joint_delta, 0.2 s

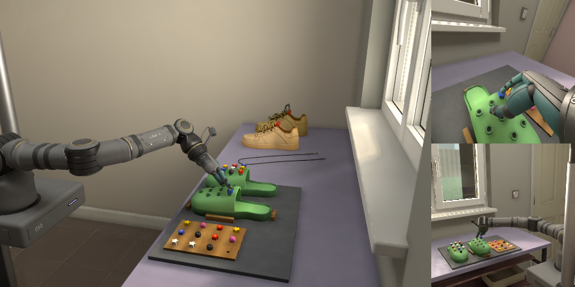R joints 6 88 91 67 -139 87 138, 661 226 120, 54 28 -80, 45 -89 0, 21, tips 13 16 105, 13 63 105, 5 37 61. Torso joints 543. Base. Camera 919 -798 617, -26 91 -33, 96 27 -1

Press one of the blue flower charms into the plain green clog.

R496513487497493489513501t500500500i500499500m500500500 B500500500
